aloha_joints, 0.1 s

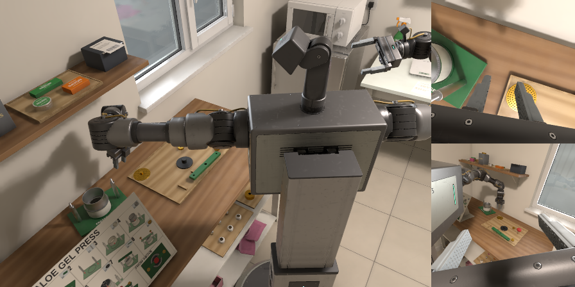R joints 49 66 -7 126 -47 49 -107, 374 -235 556, -4 99 -15, 92 10 38, 110. L joints 39 89 -60 84 -65 -14 -33, 332 742 121, 5 26 -97, 88 -46 -8, 40. Torso joints 847. Base. Camera -723 218 1156, 74 6 -66, 2 -100 -7
[0.677, 1.547, -1.052, 1.471, -1.128, -0.236, -0.579, 0.36, 0.847, 1.154, -0.117, 2.198, -0.821, 0.861, -1.865, 1.00, 0.847, 0.000, 0.000, 0.000]

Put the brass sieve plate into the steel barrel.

[0.706, 1.461, -1.016, 1.389, -1.241, -0.078, -0.614, 0.34, 0.847, 1.153, -0.118, 2.196, -0.822, 0.861, -1.866, 1.00, 0.847, 0.000, 0.000, 0.000]
